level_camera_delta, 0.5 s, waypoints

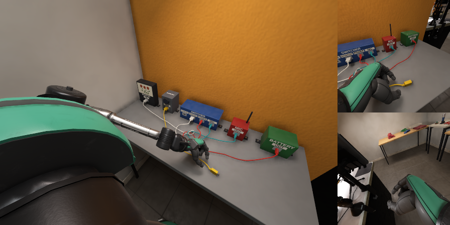R 696 312 66, 62 63 47, 50 15 -86, 10, tips 15 29 124, 15 65 125, 7 44 74, -10 40 66, -21 39 60. L 134 500 276, 40 85 -35, -65 0 -76, 18, tips 15 -24 125, 16 -70 126, 6 -44 74, -10 -40 66, -22 -39 59. Base. Head 43 38. Camera 552, -2 64 77, 100 3 0

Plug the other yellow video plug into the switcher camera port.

R501500501500500500501t500500500i500499500m500500500r500500500l500500500 L509508476500500500486t501487498i501513498m500500500r500500499l500500500 B500500500 E497500
